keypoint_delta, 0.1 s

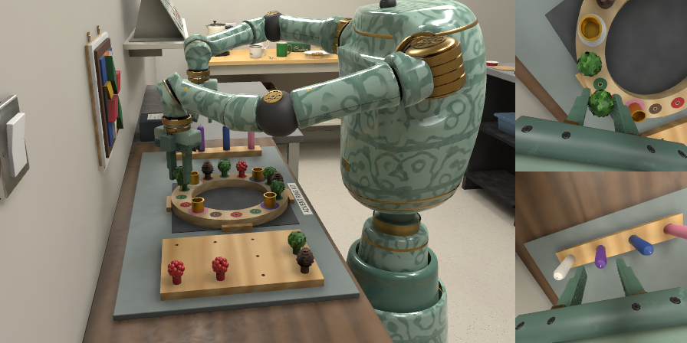R -178 420 1530, 0 100 0, 100 0 7, 48. L -190 463 1158, 0 100 0, 83 0 -55, 35. Base. Camera 557, 0 36 93, 100 0 0

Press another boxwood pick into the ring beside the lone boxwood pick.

R500500500 L500512501491500506507500495 B500500500
